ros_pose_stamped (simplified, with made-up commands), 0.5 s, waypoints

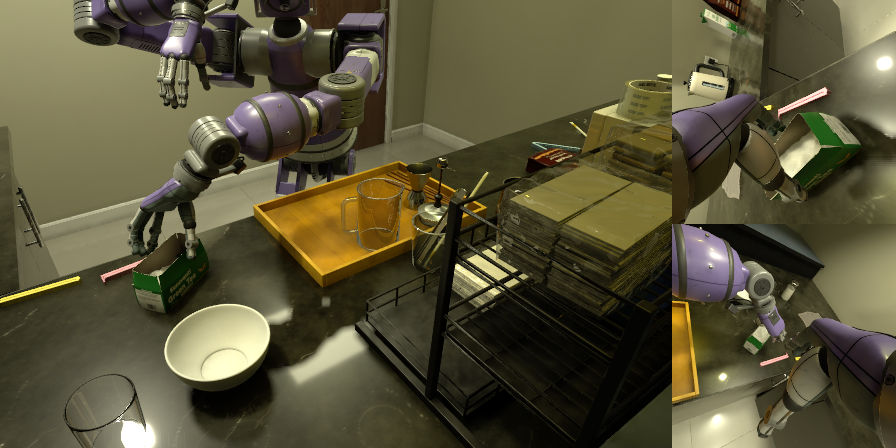R 415 -104 291, 0 0 -100, 100 0 0, 96, tips 15 -12 123, 21 106 124, 4 106 125, -13 107 122. L 674 -63 80, 46 4 -89, 12 99 10, 84, tips 15 3 125, 20 -96 127, 4 -97 125, -12 -97 122. Camera 1270 393 560, -82 -19 -53, -22 98 -2
right_pose: {position: {x: 0.4146, y: -0.1036, z: 0.2915}, orientation: {x: 0.707, y: 0.707, z: 0.000, w: 0.000}}
right_gripper: {position: 0.0960}
right_thumb: {thumb_x: 0.0150, thumb_y: -0.0120, thumb_z: 0.1231}
right_index: {index_x: 0.0211, index_y: 0.1057, index_z: 0.1242}
right_middle: {middle_x: 0.0040, middle_y: 0.1063, middle_z: 0.1253}
right_ring: {ring_x: -0.0125, ring_y: 0.1067, ring_z: 0.1216}
left_pose: {position: {x: 0.6741, y: -0.0630, z: 0.0798}, orientation: {x: 0.068, y: 0.969, z: 0.036, w: 0.234}}
left_gripper: {position: 0.0838}
left_thumb: {thumb_x: 0.0150, thumb_y: 0.0026, thumb_z: 0.1246}
left_index: {index_x: 0.0205, index_y: -0.0956, index_z: 0.1271}
left_middle: {middle_x: 0.0041, middle_y: -0.0967, middle_z: 0.1254}
left_ring: {ring_x: -0.0123, ring_y: -0.0971, ring_z: 0.1215}

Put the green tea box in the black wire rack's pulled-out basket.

right_pose: {position: {x: 0.4148, y: -0.1036, z: 0.2915}, orientation: {x: 0.707, y: 0.707, z: 0.000, w: 0.000}}
left_pose: {position: {x: 0.6749, y: -0.0625, z: 0.0367}, orientation: {x: 0.068, y: 0.969, z: 0.036, w: 0.235}}
left_gripper: {position: 0.0651}
left_thumb: {thumb_x: 0.0150, thumb_y: -0.0051, thumb_z: 0.1246}
left_index: {index_x: 0.0212, index_y: -0.0878, index_z: 0.1256}
left_middle: {middle_x: 0.0041, middle_y: -0.0850, middle_z: 0.1254}
left_ring: {ring_x: -0.0123, ring_y: -0.0842, ring_z: 0.1215}
